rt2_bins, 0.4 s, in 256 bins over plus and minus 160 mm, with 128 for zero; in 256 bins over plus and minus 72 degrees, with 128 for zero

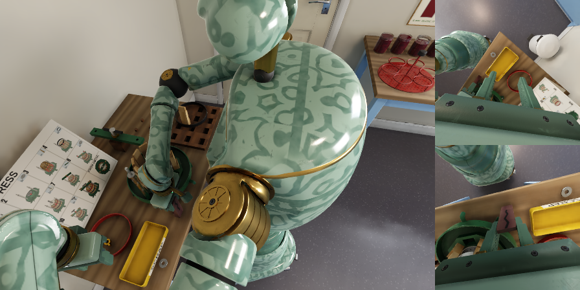R 289 129 909, 0 0 -100, -2 100 0, 32. L 328 362 1099, 0 0 -100, 89 45 0, 45. Base. Camera 15 359 1628, 22 -56 -80, -96 -29 -6

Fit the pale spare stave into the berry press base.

0 128 128 127 128 128 128 120 128 128 128 128 128 128 151 128 128 128
